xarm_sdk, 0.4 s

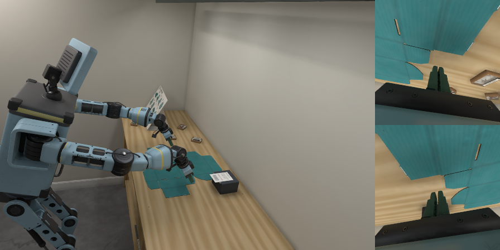R 755 -213 904, 46 0 -89, -1 100 -1, 5. L 750 204 905, 45 1 -89, -2 100 0, 3. Base. Camera 283 -1270 1754, 33 85 -41, 94 -32 10
right.set_servo_cartesian([754.8, -213.2, 903.8, -179.6, 27.7, -179.1])
right.set_gripper_position(42)
left.set_servo_cartesian([749.7, 203.7, 904.7, -180.0, 26.6, -179.0])
left.set_gripper_position(19)
base.move(0.0, 0.0, 0.0)

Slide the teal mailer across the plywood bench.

right.set_gripper_position(2)
left.set_servo_cartesian([749.8, 204.3, 904.0, -180.1, 26.7, -179.2])
left.set_gripper_position(2)
base.move(0.2, 0.0, 0.0)
